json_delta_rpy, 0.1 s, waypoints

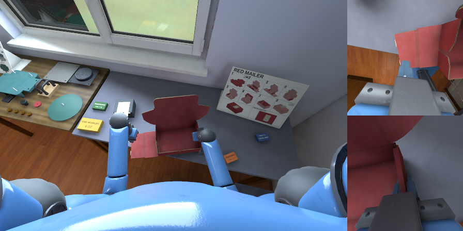R 446 -165 25, 42 3 -91, 8 -100 0, 13. L 400 217 105, 2 1 -100, -25 -97 -2, 0. Base. Head -2 59. Camera 94 -2 867, 51 -2 -86, -4 -100 0

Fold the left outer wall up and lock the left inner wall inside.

{"right": {"position": {"x": -1.0, "y": -0.9, "z": -12.2}, "rotation": {"roll": -0.6, "pitch": 0.6, "yaw": -0.4}, "grip": 0.08}, "left": {"position": {"x": 0.9, "y": 18.0, "z": -2.3}, "rotation": {"roll": -0.4, "pitch": 0.5, "yaw": 9.1}}, "base": {"forward": -0.1, "left": -0.1, "turn_left": 0.0}, "head": {"pan": -0.4, "tilt": 0.2}}
